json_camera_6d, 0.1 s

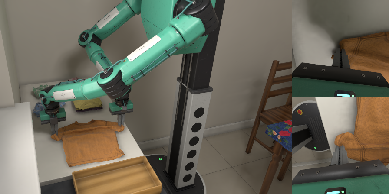R -129 137 1444, -7 87 48, -92 14 -37, 2. L -434 171 1346, -6 87 49, 92 -14 36, 2. Base. Camera 1633, 7 -87 -49
{"right": {"position": [-0.129, 0.137, 1.444], "rotation": [0.390, 0.469, -0.793, -0.919, 0.136, -0.371], "gripper": 0.002}, "left": {"position": [-0.434, 0.171, 1.346], "rotation": [-0.387, -0.473, 0.792, 0.920, -0.143, 0.364], "gripper": 0.002}, "base": [0.000, 0.000, 0.000]}

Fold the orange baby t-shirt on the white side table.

{"right": {"position": [-0.129, 0.136, 1.444], "rotation": [0.390, 0.468, -0.793, -0.919, 0.136, -0.371], "gripper": 0.001}, "left": {"position": [-0.434, 0.172, 1.346], "rotation": [-0.383, -0.473, 0.794, 0.922, -0.142, 0.360], "gripper": 0.002}, "base": [0.000, 0.000, 0.000]}
